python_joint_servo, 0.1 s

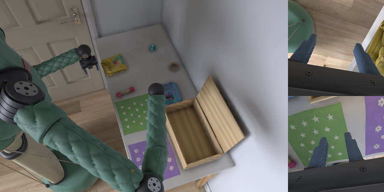R joints 49 67 -74 117 -115 77 -109, 601 -378 952, 0 0 -100, -35 -94 0, 33. L joints -9 15 -15 120 12 -104 97, 492 196 816, 4 -1 -100, 97 -26 4, 73. Torso joints 891. Base. Camera 181 -830 2155, 31 41 -86, 79 -61 -1
right.servo_j([0.848, 1.170, -1.286, 2.044, -2.001, 1.350, -1.903])
right.gripper.move(0.033)
left.servo_j([-0.160, 0.264, -0.270, 2.100, 0.210, -1.819, 1.688])
left.gripper.move(0.073)
torso.move(0.891)
base.move(0.000, 0.000, 0.000)

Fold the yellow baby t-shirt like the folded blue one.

left.servo_j([-0.188, 0.266, -0.267, 2.138, 0.199, -1.768, 1.689])
left.gripper.move(0.062)
